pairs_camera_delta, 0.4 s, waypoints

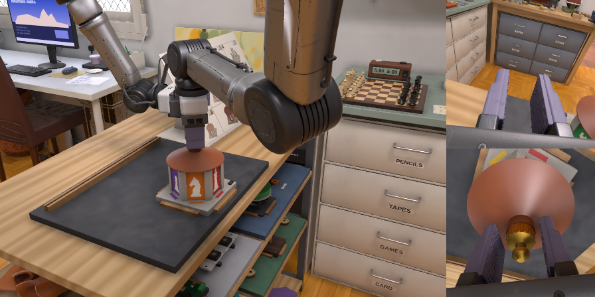R -62 -22 866, 2 90 43, 15 42 -89, 40. L -51 -121 1013, 96 10 -26, -28 42 -86, 26. Base. Camera 513, -2 -90 -43

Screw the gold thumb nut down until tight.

R: position x=-1 y=-6 z=-3 rotation rx=+0.0 ry=+0.2 rz=+0.1 grip=+21 | L: position x=+0 y=+0 z=+0 | base forward=+0 left=+0 turn_left=+0.0
